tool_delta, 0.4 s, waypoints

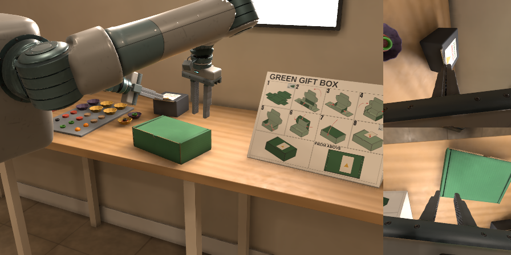R 18 482 1348, -3 99 13, -76 -11 64, 36. L -151 539 1707, 73 45 52, 22 -87 43, 0. Base. Camera 633, -1 37 93, 100 3 0

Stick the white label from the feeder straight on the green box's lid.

R500500500 L487588470502500499499 B500500500
